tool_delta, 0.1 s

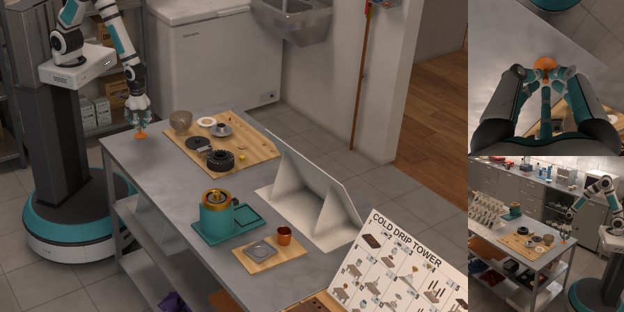R -395 1305 2275, 0 100 0, 99 0 16, 23, tips 0 -20 146, 18 -6 146, 11 15 146, -11 16 146, -19 -6 147. Base. Camera 2146, 1 54 84, 100 -1 0

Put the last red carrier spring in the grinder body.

R500501477500500500503t500498500i503499500m502502501r499502500l498500500 B500500500
